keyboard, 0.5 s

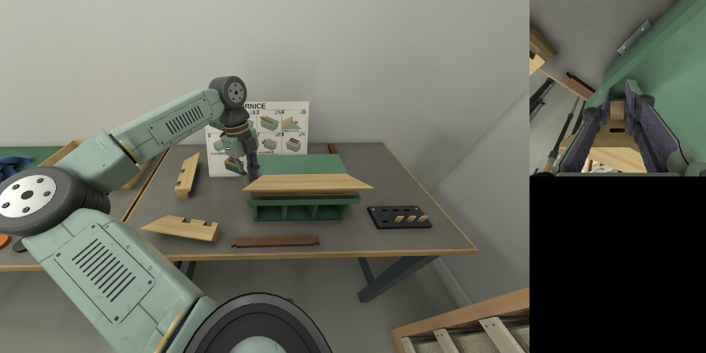R -45 392 406, 17 97 -17, 69 0 72, 19. Base. Camera 1351, 0 69 72, 100 0 0

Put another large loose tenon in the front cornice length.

> d8 s8 x19
